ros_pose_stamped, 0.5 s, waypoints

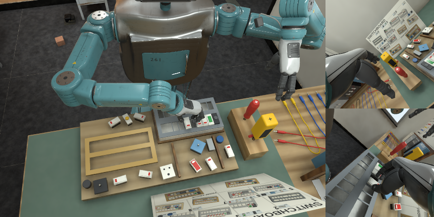R 445 52 106, 0 0 -100, -5 100 0, 26, tips 15 27 124, 21 68 126, 4 67 125. L 431 309 279, 0 0 -100, -100 0 0, 96, tips 15 12 123, 21 -106 124, 4 -106 125. Camera 842 -78 854, -51 5 -86, 9 100 0
right_pose: {position: {x: 0.4448, y: 0.0524, z: 0.1061}, orientation: {x: -0.027, y: 1.000, z: 0.000, w: 0.000}}
right_gripper: {position: 0.0260}
right_thumb: {thumb_x: 0.0147, thumb_y: 0.0265, thumb_z: 0.1244}
right_index: {index_x: 0.0213, index_y: 0.0675, index_z: 0.1255}
right_middle: {middle_x: 0.0040, middle_y: 0.0675, middle_z: 0.1250}
left_pose: {position: {x: 0.4314, y: 0.3093, z: 0.2788}, orientation: {x: 0.707, y: -0.707, z: 0.000, w: 0.000}}
left_gripper: {position: 0.0960}
left_thumb: {thumb_x: 0.0152, thumb_y: 0.0120, thumb_z: 0.1231}
left_index: {index_x: 0.0212, index_y: -0.1057, index_z: 0.1242}
left_middle: {middle_x: 0.0041, middle_y: -0.1062, middle_z: 0.1253}

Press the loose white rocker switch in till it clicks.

right_pose: {position: {x: 0.4384, y: 0.0475, z: 0.1082}, orientation: {x: 0.356, y: 0.935, z: -0.004, w: 0.001}}
right_thumb: {thumb_x: 0.0148, thumb_y: 0.0268, thumb_z: 0.1244}
right_index: {index_x: 0.0208, index_y: 0.0675, index_z: 0.1256}
right_middle: {middle_x: 0.0040, middle_y: 0.0674, middle_z: 0.1258}
left_pose: {position: {x: 0.4316, y: 0.3091, z: 0.2790}, orientation: {x: 0.707, y: -0.707, z: 0.000, w: 0.000}}
